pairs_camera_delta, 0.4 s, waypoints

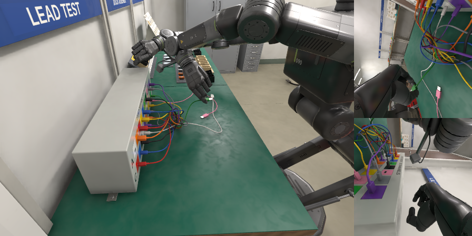R -185 -223 773, -81 59 -1, 16 20 -97, 6, tips 17 32 106, 18 62 108, 6 43 74, -10 40 66, -21 39 59. L 104 -72 695, 57 67 48, -4 -56 83, 3, tips 15 -35 124, 16 -59 125, 6 -45 62, -10 -42 56, -22 -42 51. Base. Camera 431, -2 -83 -56

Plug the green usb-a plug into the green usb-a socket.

R: position x=+1 y=-1 z=+0 rotation rx=-0.1 ry=-0.2 rz=+0.0 grip=-1 thumb thumb_x=+0 thumb_y=-1 thumb_z=+0 index index_x=+0 index_y=+0 index_z=+0 middle middle_x=+0 middle_y=+0 middle_z=+0 ring ring_x=+0 ring_y=+0 ring_z=+0 little little_x=+0 little_y=+0 little_z=+0 | L: position x=-6 y=-4 z=-14 rotation rx=+0.2 ry=+11.8 rz=+7.6 grip=-3 thumb thumb_x=+4 thumb_y=-26 thumb_z=-11 index index_x=+5 index_y=+26 index_z=-13 ring ring_x=+0 ring_y=+0 ring_z=+0 little little_x=+1 little_y=+1 little_z=+0
